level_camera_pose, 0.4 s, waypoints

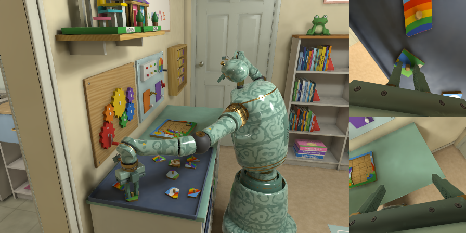R 345 388 1862, -51 83 24, 43 0 91, 110. L -185 655 869, 0 100 -1, 80 0 60, 26. Base. Camera 686, 0 34 94, 100 1 0
R586597716449583524543500591110 L454664467500600499580500560026 B500500500

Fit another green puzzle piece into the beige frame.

L454664467500600499580500560000
